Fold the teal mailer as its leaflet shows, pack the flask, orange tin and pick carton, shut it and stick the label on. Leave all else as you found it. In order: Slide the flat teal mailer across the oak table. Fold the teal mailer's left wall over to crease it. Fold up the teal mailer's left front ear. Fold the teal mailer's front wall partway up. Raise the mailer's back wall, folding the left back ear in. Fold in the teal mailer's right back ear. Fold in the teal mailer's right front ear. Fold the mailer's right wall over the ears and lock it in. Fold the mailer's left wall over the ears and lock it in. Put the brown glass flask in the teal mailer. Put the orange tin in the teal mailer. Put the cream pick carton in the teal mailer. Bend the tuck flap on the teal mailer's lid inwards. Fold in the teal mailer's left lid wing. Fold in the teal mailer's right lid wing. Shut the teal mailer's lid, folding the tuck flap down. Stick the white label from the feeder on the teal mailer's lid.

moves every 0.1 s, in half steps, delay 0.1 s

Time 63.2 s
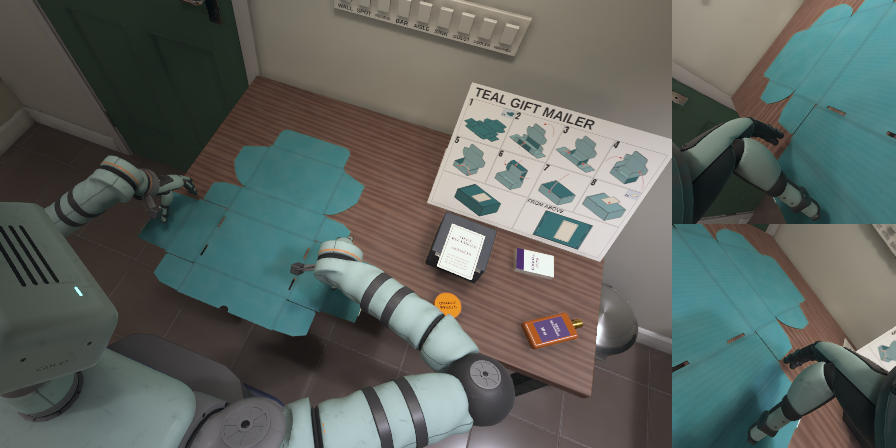C561 R505712342498599490524510597081t513490603i518588605m503590605e549649269 L410712379495599491451489414080t513511603i518410604m503410606e338699341

B471499498
B466499497
R497492489 B473499498
B487500499
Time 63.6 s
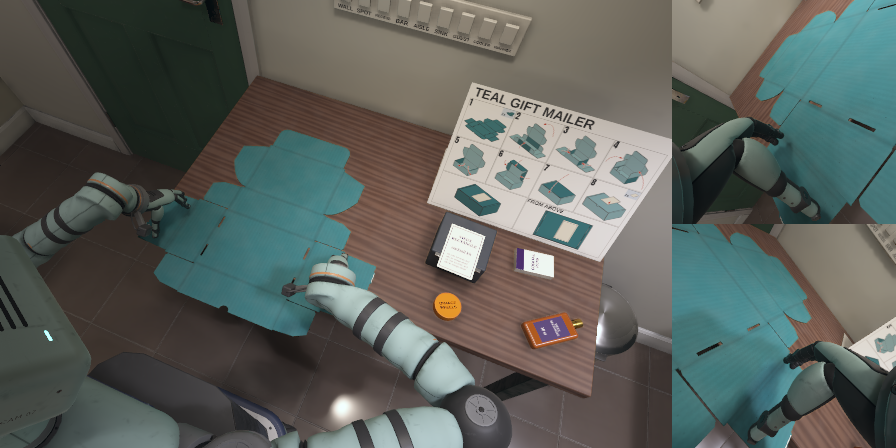C561 R500711327498600491524509597081t513490603i518588605m503590605e545648255 L406711365495600492450490414080t513511603i518410604m503410606e334699329

hold
hold
hold
hold
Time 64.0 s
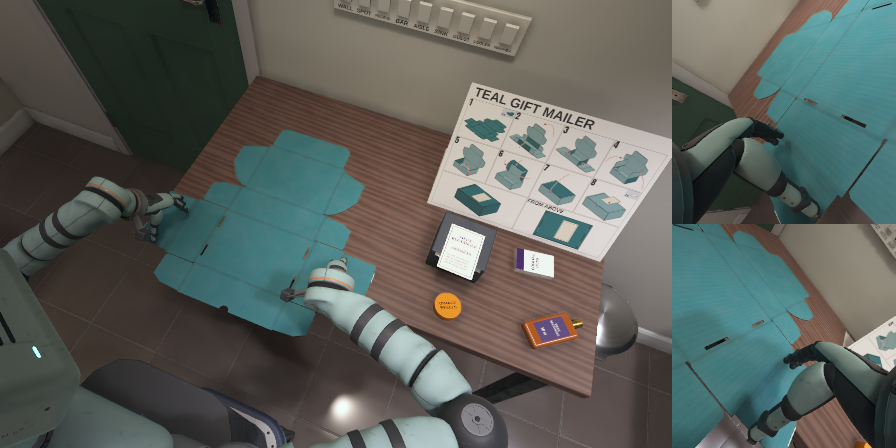C561 R501713330497599489524511596081t513490603i518588605m503590605e544649256 L407713368495599490450489414080t513511603i518410604m503410606e334699328

hold
hold
hold
hold
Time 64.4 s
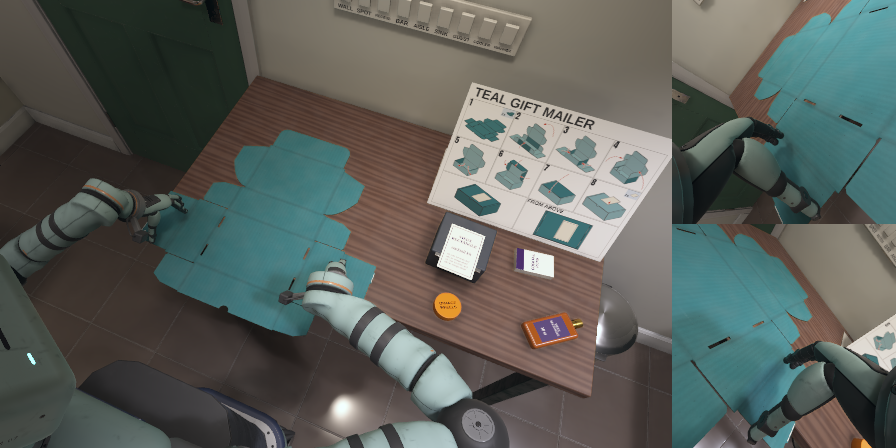C561 R501712328498599490524510596081t513490603i518588605m503590605e545649255 L406712366495599491450490414080t513511603i518410604m503410606e334699328

hold
R482496510503488500500 L510494487503510491500t500497501i500503501m501503500
R465498522503474500500 L522490474504522482500t500495501i500505501m501505499
R458500529504468501500 L526490470504528479500m500505500
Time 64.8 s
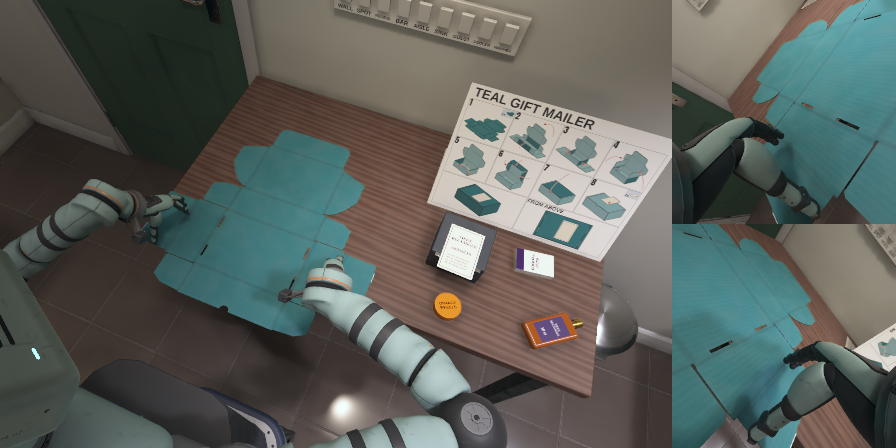C561 R498712330498600491518510598081t513490603i518588605m503590605e544649256 L408712365499600492445493417080t513509604i518412605m503412605e334700328

R457500534504466501500 L528492471502528477500t500495500i500506500m500505500
R457498534504466501500 L528492471504528476500t500495501i500503501m500502501
R455498532504466501500 L529490470504528476500t500484502i500510502m500506501
R457498531504466501500 L529490470504530476500t500497500i500502500m500501500
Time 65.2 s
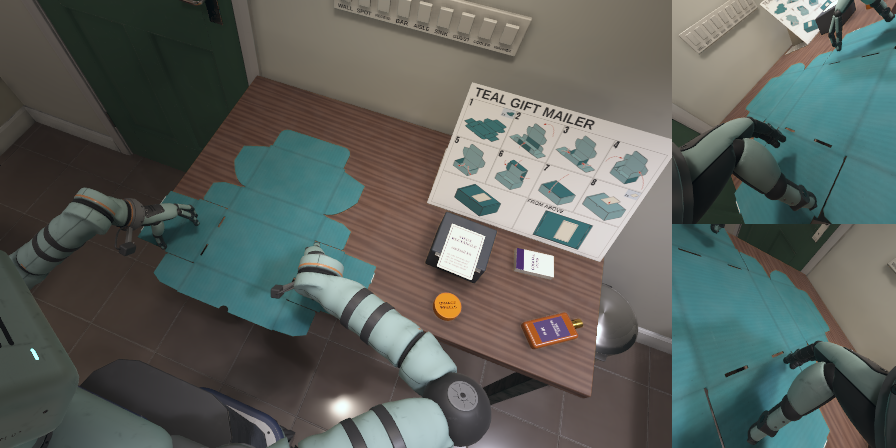C561 R489713338500600493492507599081t513490603i518588605m503590605e542653263 L415710359514599493428506430072t513503605i518418606m504417606e333704322

R458498532504464501500 L529490470504530476500t500489501i500507501m500504500e509524470
R457500531506464503500 L528490471504528476500t501482499i500512500m500506499e512524473
R457500531506466503500 L529492470504528476500t500506499i500496499m500500499e511522474
R457498534504466501500 L529494464504524476500m500498500e512524470
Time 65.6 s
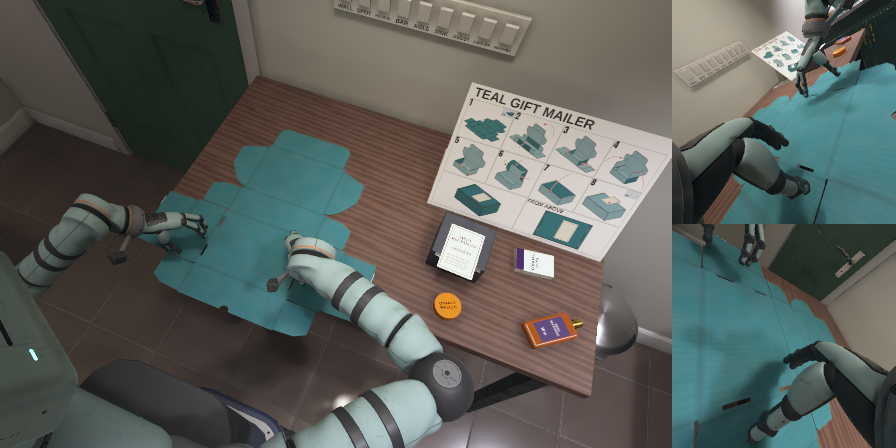C561 R479713346500600496463504593081t513490603i518588605m503590605e537656273 L423708352532594491416523451048t513487606i518429607m504423605e334710315

R458498532504466501500 L527496454504518476500e512528459
R461502526504470501500 L524498437502510474500e513536437
R467506523504474501500 L522502422501502473500i500499500e513542411
R476512516503480500500 L521506415501494473500e516542382
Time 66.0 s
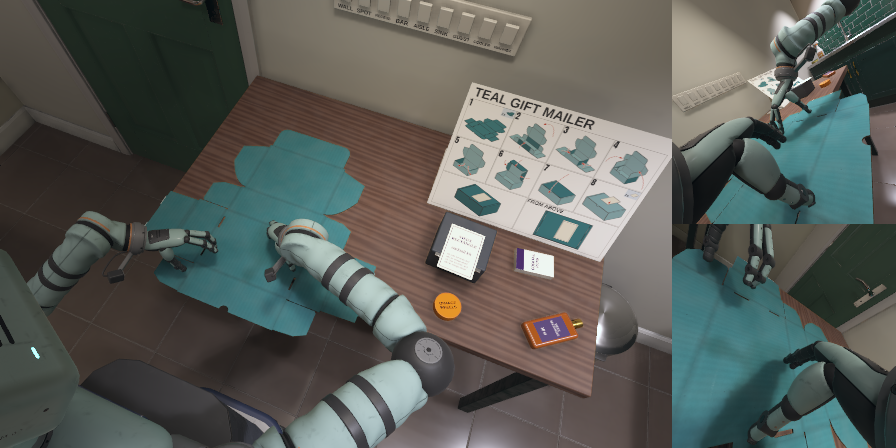C561 R470714353500600499443501582081t513490603i518588605m503590605e532659280 L429708339549587489419540458070t513502605i518419605m504419606e337718300

R485518507503488500500 L516510416501488473500e518534362
R492526503 L510516432502482474500e515522357
R497528500 L502520455505478474500
R500516500 L494524478508474477500e497492387
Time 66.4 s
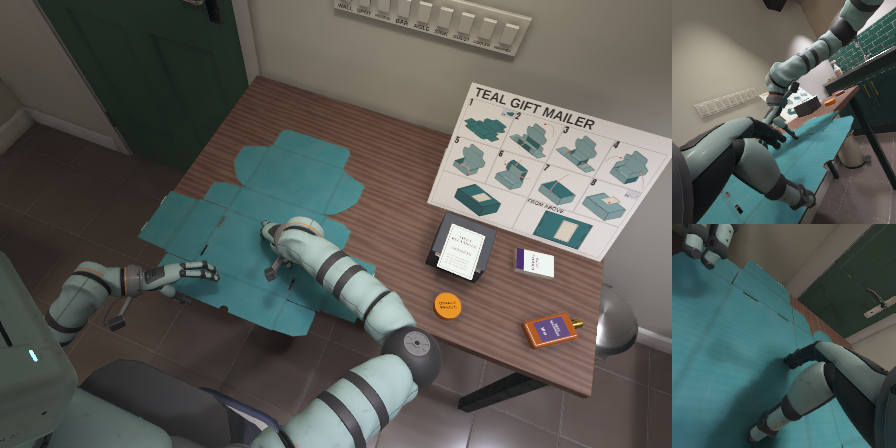C561 R468719355499600501438499579081t513490603i518588605m503589604e530662282 L432711325566575499434556450070t513502605i518419606m504419606e339723269

R501514499 L489528495509472481500e482482417
Rm500500502 L489530500509472481500e481480433
L489528500508474480500
L492516500507482487500
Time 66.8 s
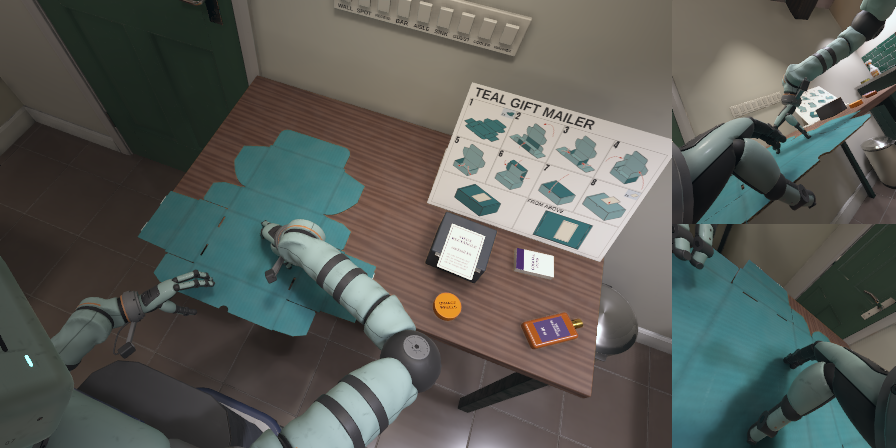C561 R468719355499600502438498579081t513489603i518588605m503589604e530663281 L430718324574565519455568442070t513502605i518419606m504419606e336718253

Rm500501502
hold
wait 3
Rt500501500
hold
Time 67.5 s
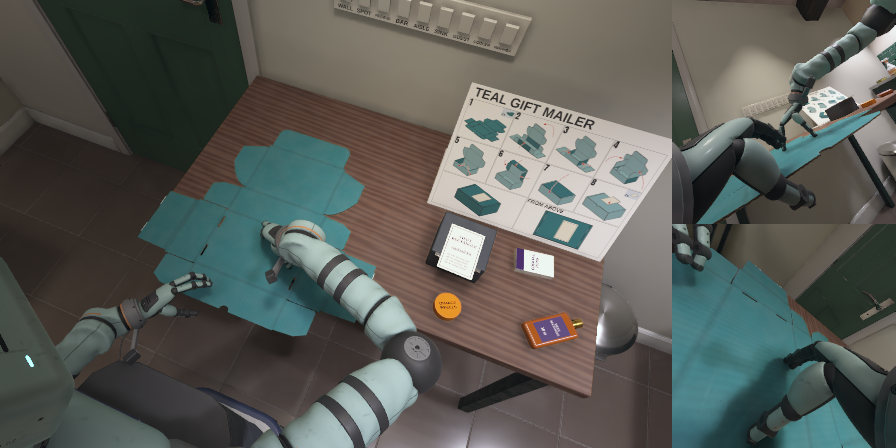C561 R468719355499600503438497579081t513489603i518588605m504589605e530663281 L429718324574563522458570442070t513502605i518419606m504419606e336718252

Rm500502501 L500498503
hold
L499498501
hold
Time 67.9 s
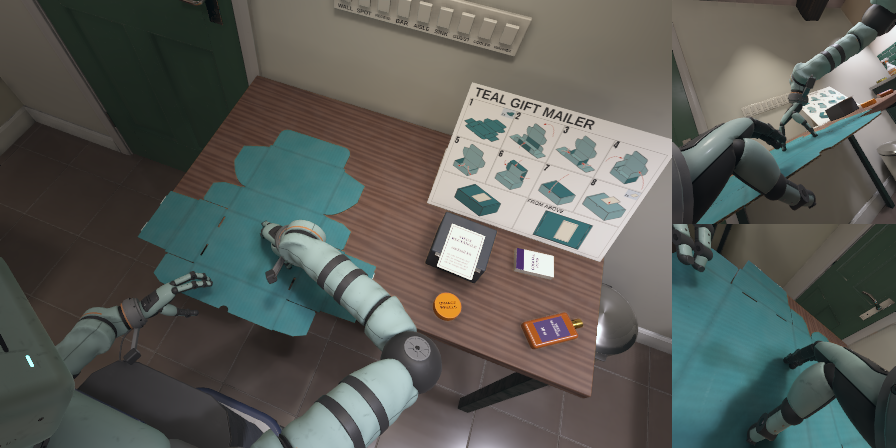C561 R468719355499600503438497579081t513489603i518588605m504589605e530663281 L429718325575563522458570442070t513502605i518419606m504419606e336718252

Rt499502501
Rm499502502
hold
Rt499502500m499503501
hold
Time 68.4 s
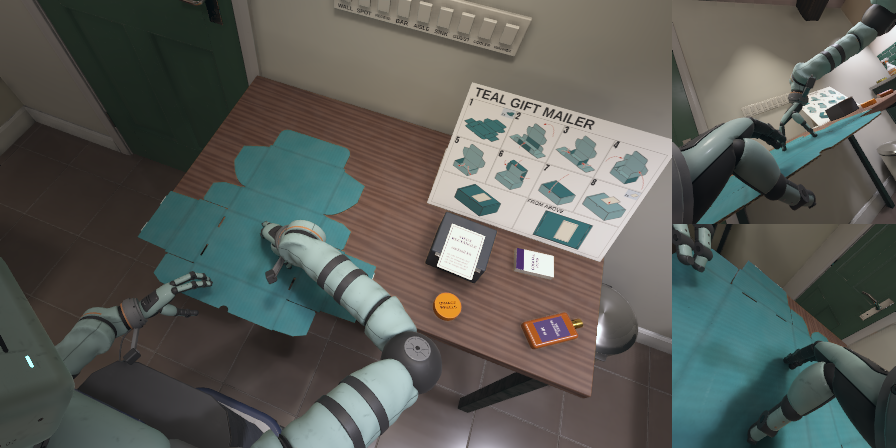C561 R468719355499600503438497579081t513490603i518588605m504589606e530663281 L429718325575563522458570442070t513502605i518419606m504419606e336718252

R499518499 L510498515
R499520499 L522498532499500499500e519518538
R500522500t500501500 L522486532e517516543
Rt501501500 L513466521499502501500e515512534
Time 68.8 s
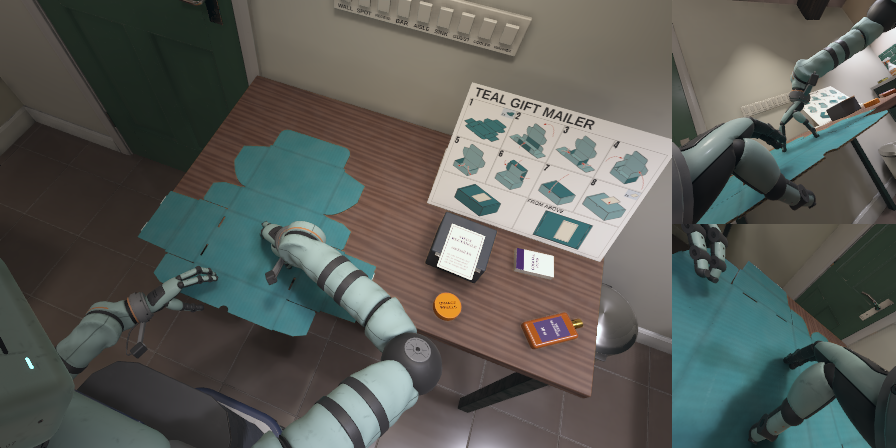C561 R468719355498600503438497579081t512490603i518588605m503589605e530663281 L433717329575563522458570442070t513502605i518419606m504419606e339721258

L509460514494510506500e508510546
Rt501503500 L509464511490516510500e496510574
L510472512486522514500e489506595
Rt501504501 L512480514483526517500t499495501
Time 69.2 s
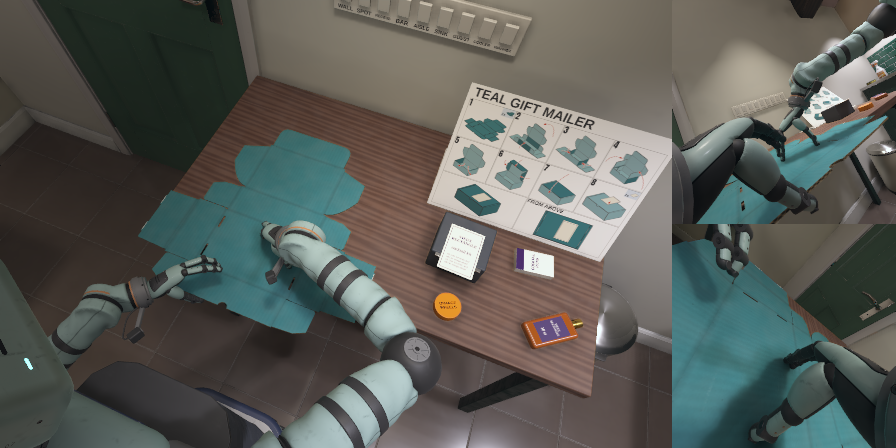C561 R468719355499600503438497579081t513490603i518588605m503590605e530663281 L435711331573568512449564443075t513507604i518419606m504419606e339722267

L513480515482528519500t499493502
Rm502501501 L514482514482526516500t499496501
L515478522485522513500t500499500
L515470536490516510500
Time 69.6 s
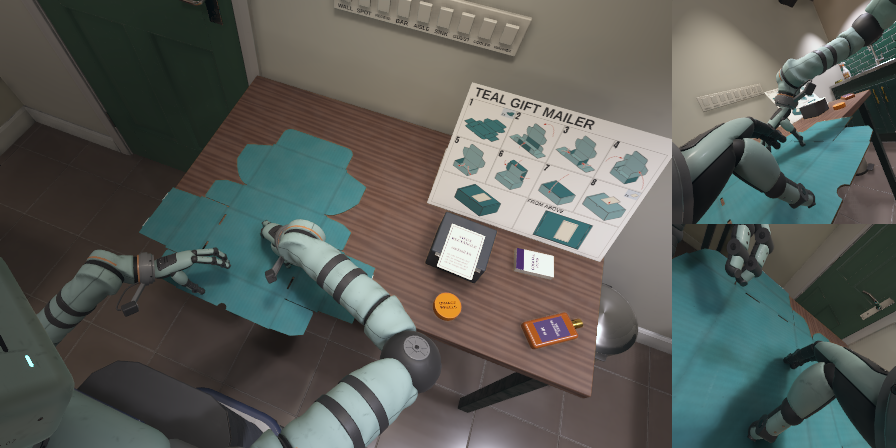C561 R468719355499600503439497579081t514491603i518588605m502591605e530663281 L438707333564576489431549447069t512501605i518419606m504419606e338721291

Rm502500501 L517468552
L518472562499502501500t500501500e526480566
Rt499503500 L517484566e525482552
Rm502499501 L514498566e521484539
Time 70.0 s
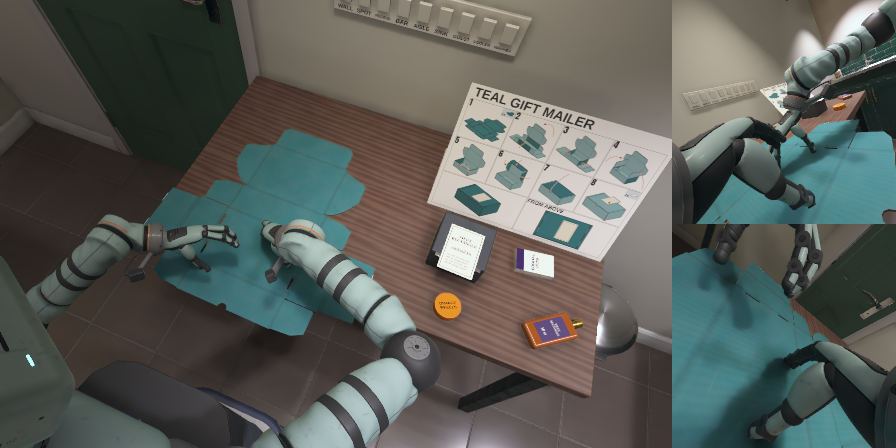C561 R468719355499600502439498579081t514491603i518588605m503591605e530663281 L442702344560578483426545449070t512502605i518419606m504419606e342716309

L510506551
Rm503498501 L504506531
Rm503498502 L489502509
L473498491
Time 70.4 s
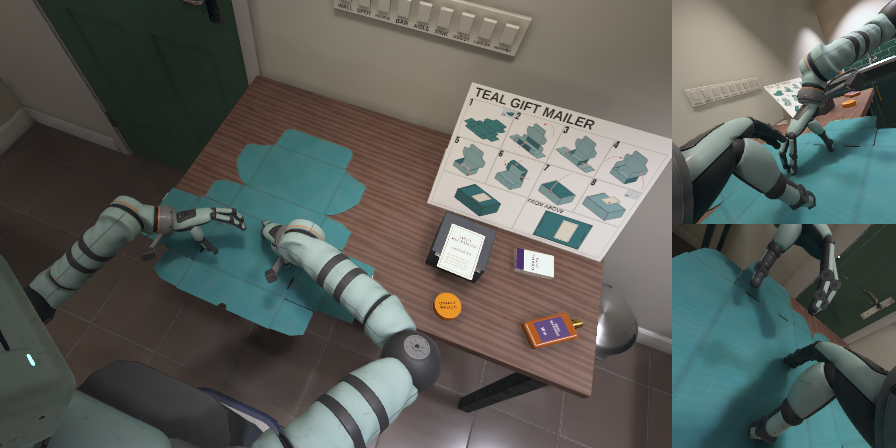C561 R468719355499600502439498579081t514491603i518588605m503592604e530663282 L443703353560578483427545449070t512502605i518419606m504419606e344713316

Rm503497502 L453500477
Rt498503500 L436502469
L427512472e435500452
Rm503496502 L423522479e435496446
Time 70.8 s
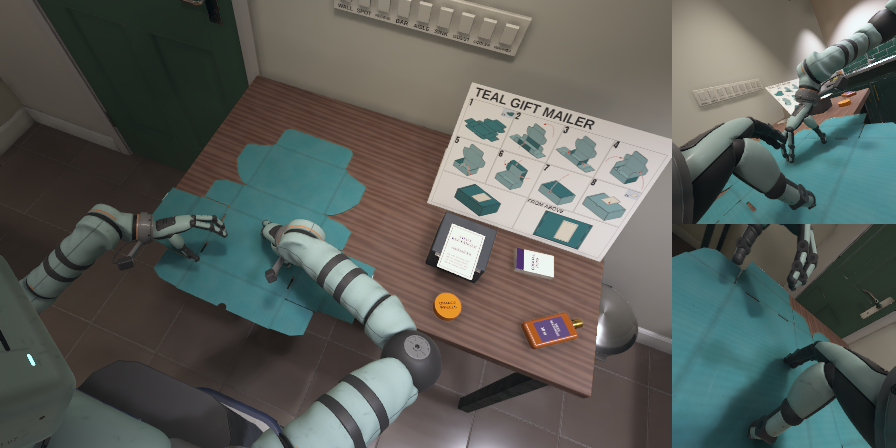C561 R468719355499600502439498579081t514491602i518588605m503592605e530663281 L432703348560578484427545449070t512502605i518419606m504419606e335713311

L425522498e438488458
Rt497503501m503495503 L432516516e449482476
L464498538e476482513
L504478554e511484549
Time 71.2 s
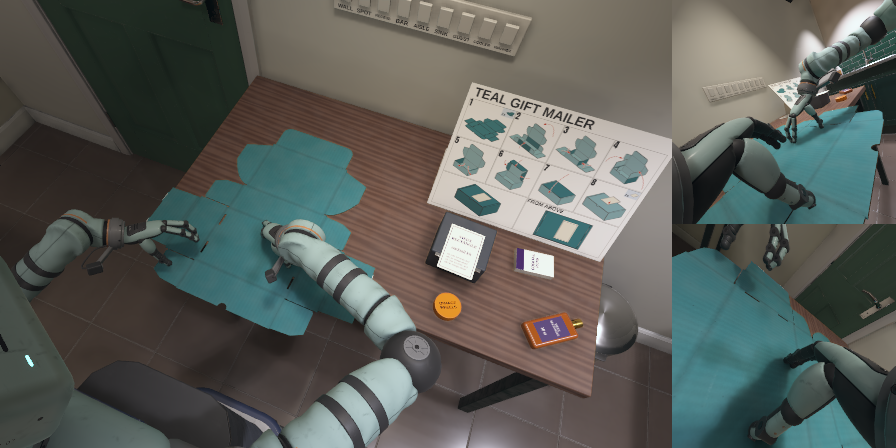C561 R468719355499600503439497579081t513491602i518588605m503591605e530663281 L417706350560578483427546449070t512502605i518419606m504419606e322710303

Rm503495502 L544470547e538490564
Rm503495502 L573470528e558498561
L579480498e562510537
L573492470e557518510
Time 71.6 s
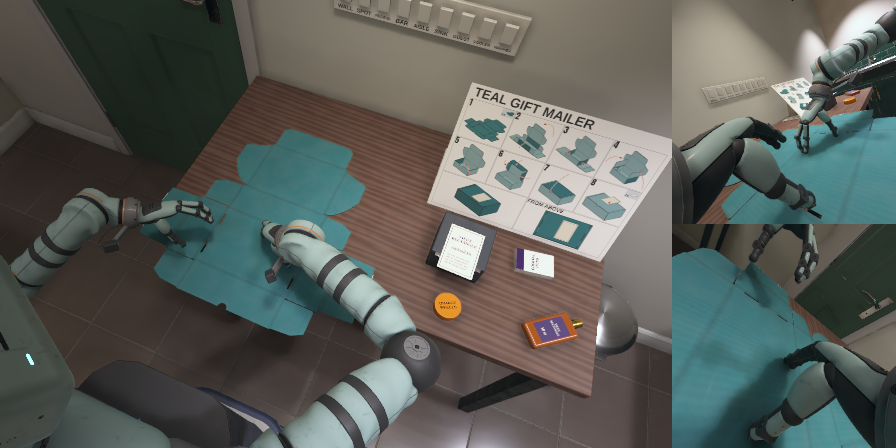C561 R468719355499600503439497579081t513490603i518588605m503590605e530663281 L428701357560578483426545449070t512502605i518419606m504419606e329708313

Rm503495502 L554504455
L534512453
L516510466
Rt497504500 L505506483
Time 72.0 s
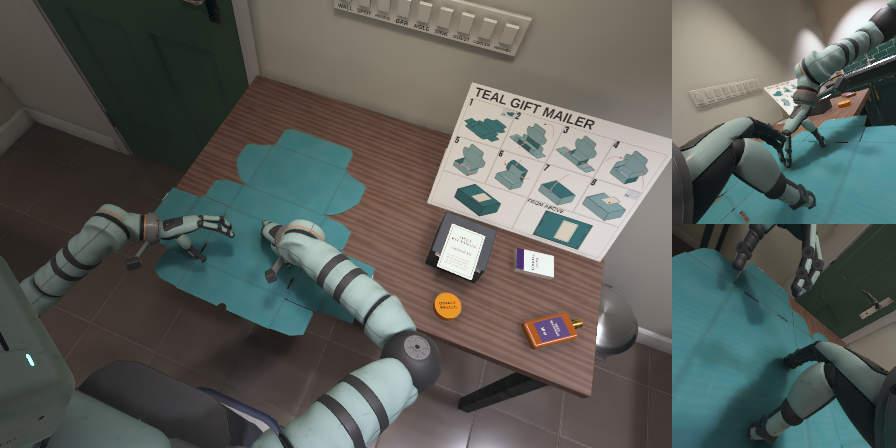C561 R468719355499600503439497579081t513491603i518588605m503591605e530663281 L438703347560578483427545449070t512502605i518419606m504419606e338713311

Rm503494502 L496500502
L488492519
Rm504493502 L471486536
L454482548
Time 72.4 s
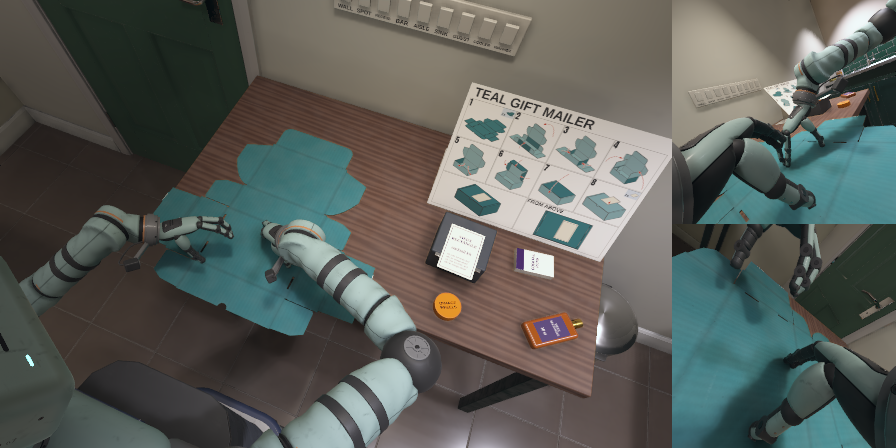C561 R468719355499600503439497579081t513491602i518588605m503591605e530663281 L437702349560578483427545449070t512502605i518419606m504419606e338713312

L439488544e456478508
Rt496503501m503492502 L426500534e452484490
L447502518
L480500506
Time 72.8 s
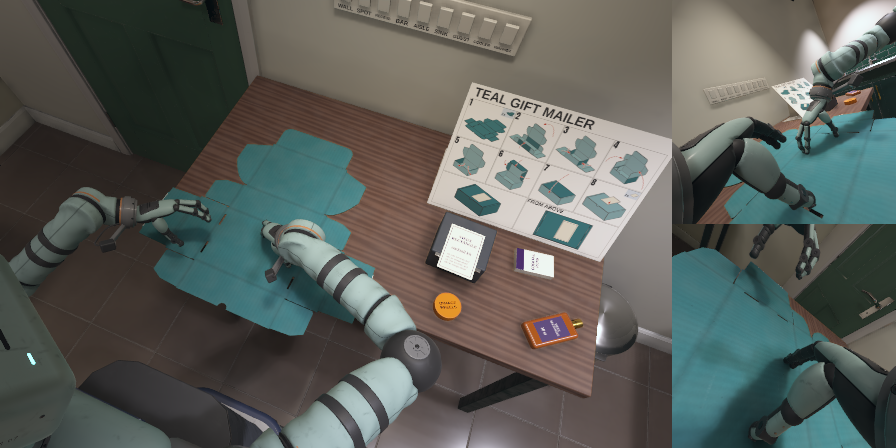C561 R468719355499600503439497579081t513491603i518588605m503590605e530663281 L422701357560578483427545449070t512502605i518419606m504419606e327707313

L499500501
Rt497504500
hold
hold
L501500501
